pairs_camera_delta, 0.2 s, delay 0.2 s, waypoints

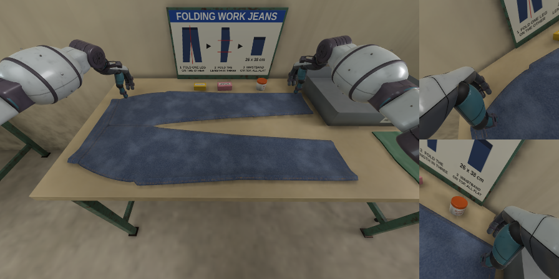R 447 -283 846, 0 66 75, 1 -75 66, 56, tips 21 19 153, 30 96 154, 6 97 154. L -427 -257 832, 0 66 76, 0 76 -66, 55, tips 21 -20 153, 30 -96 155, 6 -96 154. Base. Head 0 49. Camera 1312, 0 -66 -75

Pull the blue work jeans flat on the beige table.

R: position x=+0 y=+21 z=+18 rotation rx=+0.4 ry=-0.5 rz=-0.1 grip=+1 thumb thumb_x=+0 thumb_y=+0 thumb_z=+0 index index_x=+0 index_y=+1 index_z=+0 middle middle_x=+0 middle_y=+0 middle_z=+0 | L: position x=+0 y=+18 z=+21 rotation rx=-0.2 ry=+0.0 rz=-0.4 grip=-1 thumb thumb_x=+0 thumb_y=+0 thumb_z=+0 index index_x=+0 index_y=+1 index_z=+0 middle middle_x=+0 middle_y=+1 middle_z=+0 | base forward=+0 left=+0 turn_left=+0.0 | head pan=-0.4 tilt=+0.2
